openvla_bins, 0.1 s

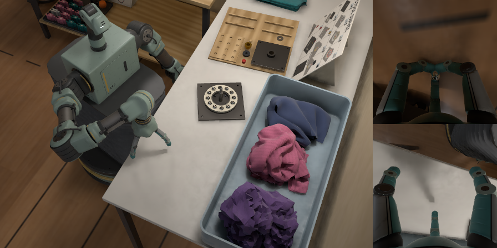R -148 63 1503, 2 55 84, 62 -66 42, 142, tips 0 -82 147, 71 41 147, -71 41 147. L -27 49 2491, 2 55 84, 100 2 -4, 0, tips 0 8 134, 6 -3 134, -7 -4 134. Base. Camera 2110, -2 -55 -83

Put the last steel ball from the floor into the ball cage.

128 128 128 128 128 128 255 128 128 128 128 128 128 128 128 128 128 128 128 128 128 128 0 128 128 128 128 128 128 128 128 128 128 128 128
